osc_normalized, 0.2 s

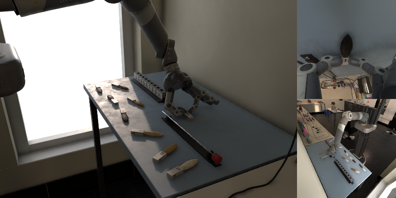R 724 -3 12, 4 -56 -83, 98 -14 14, 13, tips 0 -22 158, 30 126 156, 0 14 160, -30 119 162. Camera 130 -786 500, 43 81 -40, 88 -48 -2

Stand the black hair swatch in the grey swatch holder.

[0.000, 0.000, 0.000, 0.000, 0.000, 0.000, 1.00, 0.000, 0.000, 0.000, 0.000, 0.000, 0.000, 0.000, 0.000, 0.000, 0.000, 0.007, -0.006]
